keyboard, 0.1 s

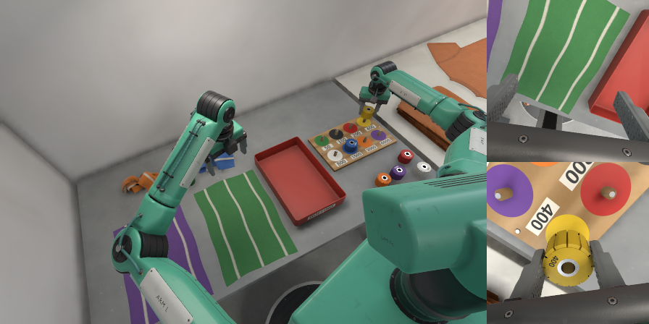R 483 880 886, -1 100 0, -96 -1 27, 49. L -104 639 477, 0 100 0, 78 0 63, 110. Base. Camera 957, -7 80 59, 100 9 0

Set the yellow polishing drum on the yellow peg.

R> f3 s1 x16
